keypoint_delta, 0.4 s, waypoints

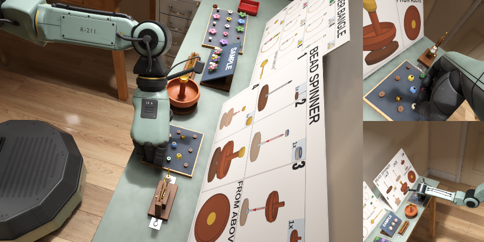R 1 588 351, 12 99 2, -13 3 -99, 4, tips 22 40 129, 24 73 131, 8 52 90, -14 48 80. Camera 598, 6 80 60, 100 -8 0

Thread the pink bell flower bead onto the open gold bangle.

R500500500499500496500500505t500504500i501494499m500500500r500500499
